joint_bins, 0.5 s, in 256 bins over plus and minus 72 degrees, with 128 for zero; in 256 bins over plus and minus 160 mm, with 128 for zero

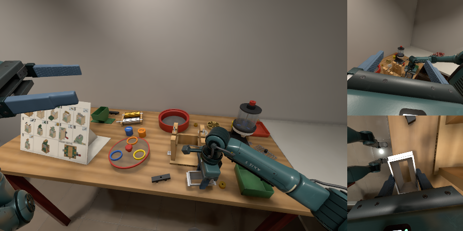R joints 53 24 -64 100 -118 97 -35, 423 -54 945, -3 13 -99, 99 17 -1, 55. L joints 32 37 36 137 -74 88 -5, 328 232 1353, 55 -83 -7, -83 -54 -12, 110. Torso joints 490. Base. Camera 117 12 1437, 82 11 -56, 14 -99 0

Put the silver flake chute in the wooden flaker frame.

145 121 138 134 146 133 146 105 128 128 128 128 128 128 128 255 128 128 128 128
